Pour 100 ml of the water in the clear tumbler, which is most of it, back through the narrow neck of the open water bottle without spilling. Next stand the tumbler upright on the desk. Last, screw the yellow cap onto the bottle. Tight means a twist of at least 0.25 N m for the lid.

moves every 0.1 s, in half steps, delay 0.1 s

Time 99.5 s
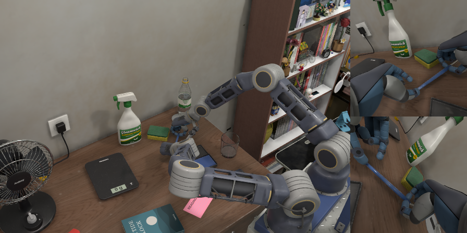C540 R511814586500600500404500528000t514529590i516545591m505538554r492535548e594714560 L503810557517582555596500471012t512478604i513443605m505463562r492466556e516734450

hold
hold
hold
hold
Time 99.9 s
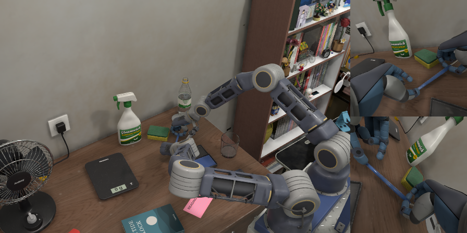C540 R511814586500600500404500528000t514529590i516545591m505538554r492535548e594714560 L503810557517582555596500471012t512478604i513443605m505463562r492466556e516734450

hold
hold
hold
hold
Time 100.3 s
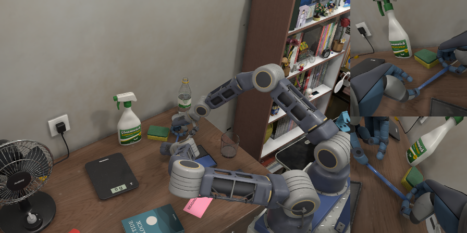C540 R511814586500600500404500528000t514529590i516545591m505538554r492535548e594714560 L503810557517582555596500471012t512478604i513443605m505463562r492466556e516734450

hold
hold
hold
hold
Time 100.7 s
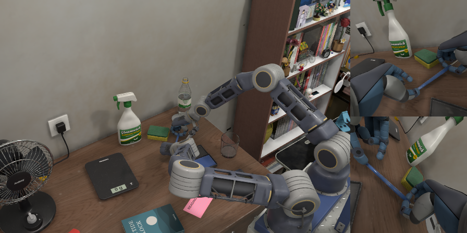C540 R511814586500600500404500528000t514529590i516545591m505538554r492535548e594714560 L503810557517582555596500471012t512478604i513443605m505463562r492466556e516734450

hold
hold
hold
hold
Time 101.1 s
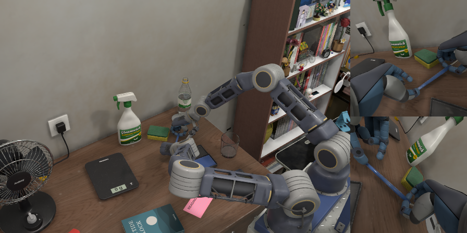C540 R511814586500600500404500528000t514529590i516545591m505538554r492535548e594714560 L503810557517582555596500471012t512478604i513443605m505463562r492466556e516734450

hold
hold
hold
hold
